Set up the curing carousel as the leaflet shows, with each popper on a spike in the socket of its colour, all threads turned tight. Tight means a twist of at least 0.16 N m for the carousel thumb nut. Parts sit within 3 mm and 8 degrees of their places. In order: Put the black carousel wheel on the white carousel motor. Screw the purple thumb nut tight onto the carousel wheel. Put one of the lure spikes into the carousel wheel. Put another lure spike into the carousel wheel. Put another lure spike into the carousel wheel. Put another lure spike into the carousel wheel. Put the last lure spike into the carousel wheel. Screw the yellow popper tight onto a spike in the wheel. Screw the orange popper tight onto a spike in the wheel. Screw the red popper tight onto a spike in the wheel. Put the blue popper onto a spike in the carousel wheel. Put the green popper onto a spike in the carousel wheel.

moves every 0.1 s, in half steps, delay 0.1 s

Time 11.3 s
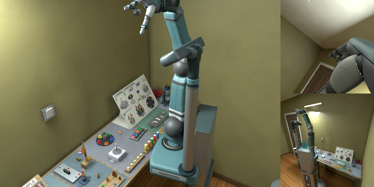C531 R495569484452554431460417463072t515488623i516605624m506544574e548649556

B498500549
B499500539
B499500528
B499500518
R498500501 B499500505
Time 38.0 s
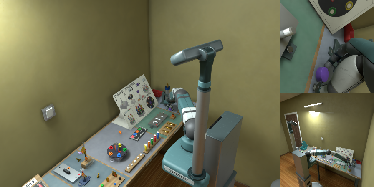C531 R550828732535591523444500583023t515520624i515573625m506543574e557733622

Rt500504500i500496500
Rt500504500i500496500
Ri500496500
Rt500504500i500495500
Rt499502499i500497499
Rt500507498i501493498m500500497
Rt501512497i502488497
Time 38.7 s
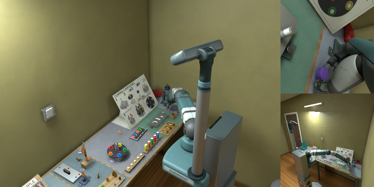C531 R550828732535591523444500583015t516526624i515567626m506543574e557733622

Rm500500497
R500496500t501513497i501488497m500500497
R500482500m500500497
R500466500m500500497
R500450500m500500497
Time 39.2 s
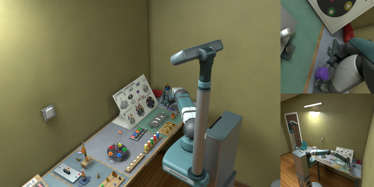C531 R550828732535591523444500583013t515527624i515566625m507543570e557732622

R500438500
R500428500m500500497
R500426500
R500436500m500500497
R501452498
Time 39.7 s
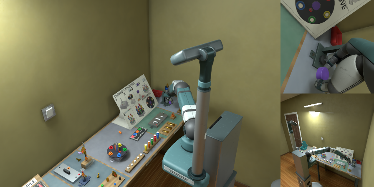C531 R550810732535591524444500583013t515527624i515566625m507543565e557717621

R502474501
R502492501m500501499
hold
hold
B495500502
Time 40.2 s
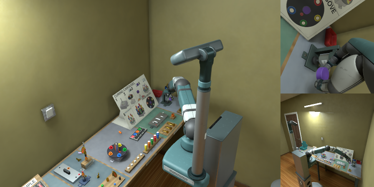C531 R550803732535591523444500583014t515527624i515566625m507544563e557713620

B483500506
B468500511
B459499516
B461499516
B472499511
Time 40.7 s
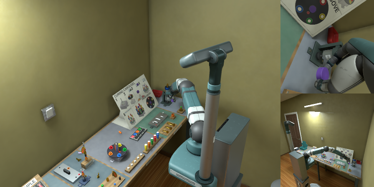C531 R555803723535591524442500582014t515527624i515566625m507544563e564713612

R496504502500500500500
hold
hold
hold
hold
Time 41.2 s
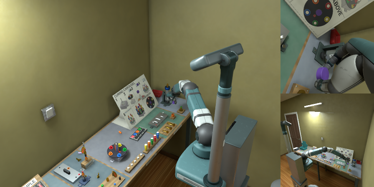C531 R555804718534591525440500580014t515527624i515566625m507544563e567712607

hold
hold
R495478494
R485458483500498500500
R467450463500494500500
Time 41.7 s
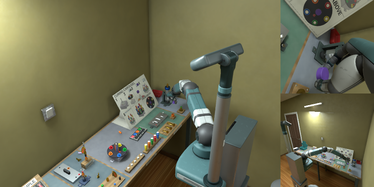C531 R555802718534591525440500580014t515527624i515566625m507544563e567711607

R451454444500492500500
R439462429500488500500
R432472422498488499500
R429480420498486499500
R427486419498486499500
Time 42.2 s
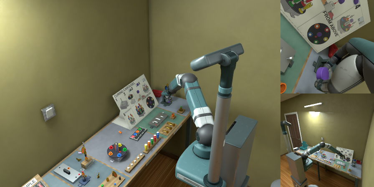C531 R544791705532590528435500576014t515527624i515566625m507544563e562691598

R428490417497486501500
R427492419499486502500
R426492418500484500500
R426494418498482499500
R427494419498484499500
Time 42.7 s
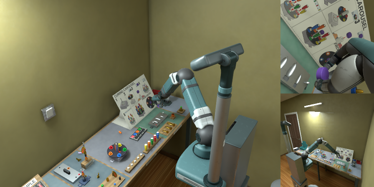C531 R522788681527590533424500564014t515527624i515566625m507544563e555679587

R427494419499484502500
R426494418499482502500
R426492418498480499500
R426492418500480500500
R426494418499480502500
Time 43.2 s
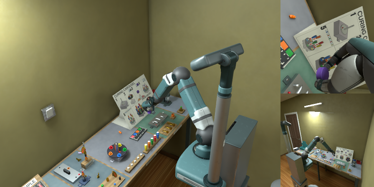C531 R503786659522590537414500550014t515527624i515566625m507544563e548671576

R426494418499480502500
R425494415498480499500
R425494415498478499500
R427492416500480500500
R427492416499480502500
